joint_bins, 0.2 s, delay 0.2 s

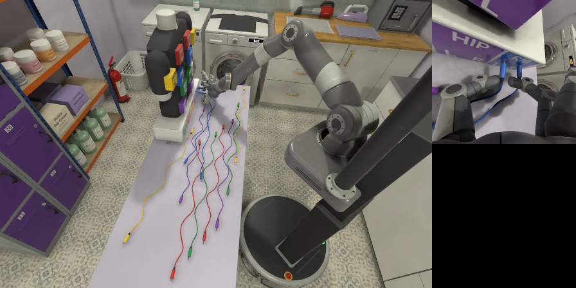R joints 16 66 27 87 21 -21 5, 858 74 40, 74 15 -66, 61 -58 55, 14, tips 0 -20 158, 30 125 157, 0 17 160, -30 124 157. Torso joints 860. Base. Camera -99 689 887, 51 -39 -76, -58 -82 3

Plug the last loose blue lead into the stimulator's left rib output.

128 128 128 128 128 128 128 8 128 132 128 128 128 128 128 124 128 128 128 128 128 128 128 128
